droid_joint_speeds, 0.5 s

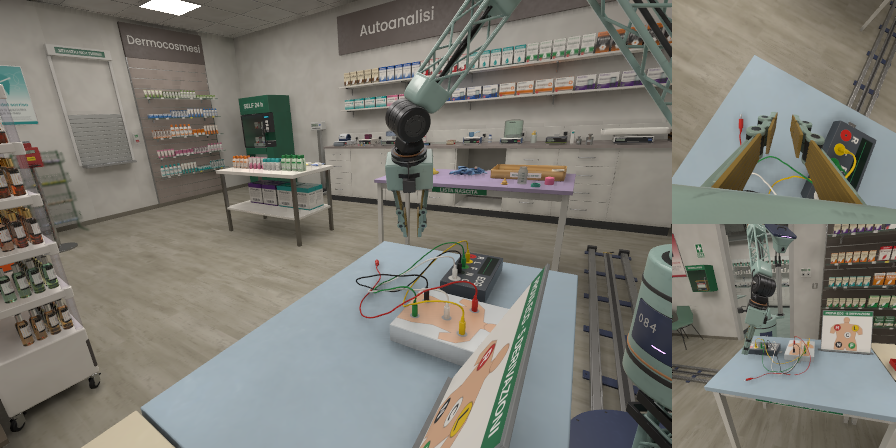R joints 9 32 111 -32 45 -63, 688 -228 124, -10 -36 -93, -98 20 3, 28. Torso joints 89. Camera 849 729 451, 7 -95 -30, -100 -5 -6

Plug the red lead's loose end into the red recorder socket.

[-0.34, 0.32, -0.22, -0.67, 0.47, 0.67, 0.84, 0.000]
